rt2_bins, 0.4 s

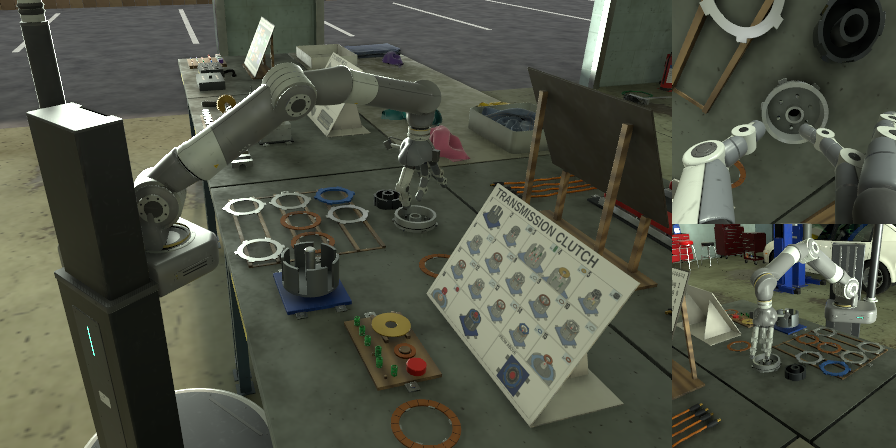R 668 -316 940, -1 1 -100, 100 4 -1, 46, tips 0 -38 176, 30 122 160, 0 31 178, -30 122 160. Base. Camera -611 -1086 1601, 69 57 -45, 64 -77 0

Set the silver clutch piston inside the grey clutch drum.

0 141 130 112 128 128 111 207 128 131 127 128 125 130 128 119 126 128 125 130 128 128 128
